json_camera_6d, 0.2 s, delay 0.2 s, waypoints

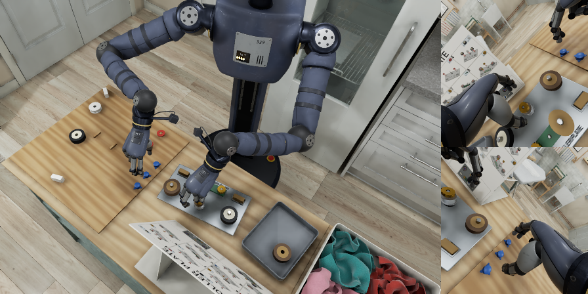R -260 53 1138, -5 57 82, -29 78 -56, 71, tips 15 3 124, 24 90 125, 6 90 125, -10 40 66, -21 39 59. L -79 151 1075, -4 57 82, 72 -55 42, 72, tips 15 -3 124, 24 -90 125, 6 -90 125, -10 -40 66, -22 -39 59. Base. Camera 1075, 5 -57 -82
{"right": {"position": [-0.260, 0.053, 1.138], "rotation": [0.957, 0.263, -0.126, -0.287, 0.775, -0.563], "gripper": 0.071, "thumb": [0.015, 0.003, 0.124], "index": [0.024, 0.090, 0.125], "middle": [0.006, 0.090, 0.125], "ring": [-0.010, 0.040, 0.066], "little": [-0.021, 0.039, 0.059]}, "left": {"position": [-0.079, 0.151, 1.075], "rotation": [-0.688, -0.610, 0.393, 0.724, -0.546, 0.422], "gripper": 0.072, "thumb": [0.015, -0.003, 0.124], "index": [0.024, -0.090, 0.125], "middle": [0.006, -0.090, 0.125], "ring": [-0.010, -0.040, 0.066], "little": [-0.022, -0.039, 0.059]}, "base": [0.000, 0.000, 0.000]}

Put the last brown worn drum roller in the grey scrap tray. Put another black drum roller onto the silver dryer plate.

{"right": {"position": [-0.346, 0.016, 1.168], "rotation": [0.936, 0.312, -0.163, -0.348, 0.756, -0.554], "gripper": 0.072, "thumb": [0.015, 0.003, 0.124], "index": [0.024, 0.090, 0.125], "middle": [0.007, 0.091, 0.125], "ring": [-0.011, 0.041, 0.065], "little": [-0.021, 0.039, 0.059]}, "left": {"position": [-0.157, 0.117, 1.105], "rotation": [-0.679, -0.619, 0.394, 0.732, -0.534, 0.423], "gripper": 0.073, "thumb": [0.015, -0.002, 0.124], "index": [0.024, -0.090, 0.125], "middle": [0.006, -0.090, 0.125], "ring": [-0.010, -0.040, 0.066], "little": [-0.022, -0.039, 0.059]}, "base": [0.000, 0.000, 0.000]}
